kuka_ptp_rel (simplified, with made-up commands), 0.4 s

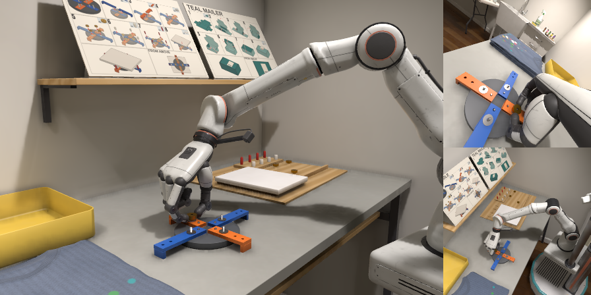R joints -38 31 87 25 63 -106, 477 491 24, 0 -1 -100, -24 97 -1, 11, tips 26 43 155, 25 88 157, 9 63 99, -14 59 88, -31 58 79. Torso joints 368. Base. Camera -263 913 358, 81 -56 -18, -57 -82 0

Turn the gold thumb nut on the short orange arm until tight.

GRIP(9.7)
SET_thumb({thumb_x -18.5, thumb_y 5.2, thumb_z 0.0})
SET_index({index_x 16.0, index_y -4.7, index_z 0.1})
